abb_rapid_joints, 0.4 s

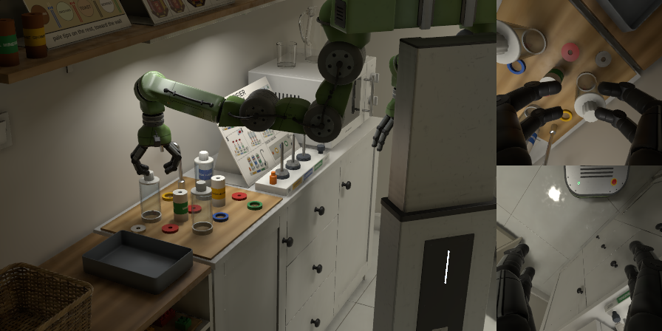R joints -13 -48 86 80 105 165 28, 366 -129 972, 0 0 -100, 0 100 0, 126, tips 18 -74 147, 18 74 147, -18 74 147, -18 -74 147. L joints 61 13 69 22 131 133 -24, 331 647 975, 0 -1 -100, 7 100 -1, 41, tips 19 29 130, 18 -29 131, -18 -28 131, -18 28 131. Torso joints 747. Base. Camera -1525 891 1749, 89 -25 -38, -27 -96 -1
T_ROB_R: MoveAbsJ [-13.1,-47.9,85.8,80.5,104.8,165.0,27.9], vmax, fine, tool0;
T_ROB_R: g_MoveTo 126.1;
T_ROB_R: Set_thumb [18.4,-73.8,146.7];
T_ROB_R: Set_index [18.4,73.6,146.7];
T_ROB_R: Set_middle [-18.4,73.6,146.7];
T_ROB_R: Set_ring [-18.4,-73.6,146.7];
T_ROB_L: MoveAbsJ [61.1,13.5,69.1,22.3,131.2,133.1,-24.1], vmax, fine, tool0;
T_ROB_L: g_MoveTo 41.1;
T_ROB_L: Set_thumb [18.8,28.5,130.2];
T_ROB_L: Set_index [18.4,-28.6,130.9];
T_ROB_L: Set_middle [-18.4,-28.3,130.5];
T_ROB_L: Set_ring [-18.4,28.3,130.8];
Set_torso [747.3];
Set_base [0.0,0.0,0.0];

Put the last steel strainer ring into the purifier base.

T_ROB_R: MoveAbsJ [-13.1,-47.8,85.7,80.4,104.8,164.9,27.9], vmax, fine, tool0;
T_ROB_L: MoveAbsJ [64.7,22.2,58.7,17.0,138.3,121.4,-37.8], vmax, fine, tool0;
T_ROB_L: g_MoveTo 40.8;
T_ROB_L: Set_index [18.4,-28.2,130.7];
T_ROB_L: Set_ring [-18.4,28.4,130.8];
Set_base [0.1,0.0,0.0];
